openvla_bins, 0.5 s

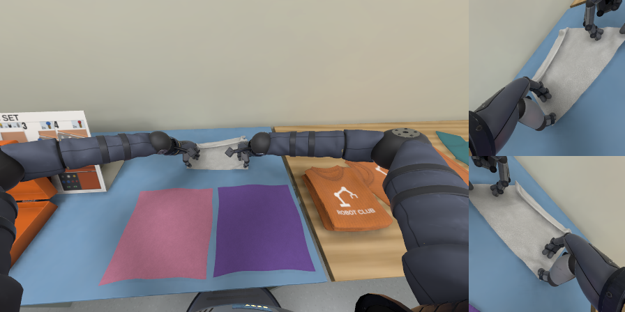R 40 26 696, 0 69 73, -30 -69 65, 31, tips 15 25 124, 24 72 125, 6 71 125, -10 40 65, -21 39 59. L -187 23 700, 0 68 73, -34 69 -64, 32, tips 15 -24 124, 24 -71 125, 6 -71 125, -10 -40 65, -21 -39 59. Base. Head -3 46. Camera 532, 0 -70 -72

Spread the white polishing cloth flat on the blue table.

128 128 128 128 128 128 53 128 127 128 128 126 127 128 126 128 128 128 125 128 128 126 128 129 128 128 128 128 54 128 128 129 128 130 128 128 131 128 128 128 125 129 129 126 128 128 128 128 128
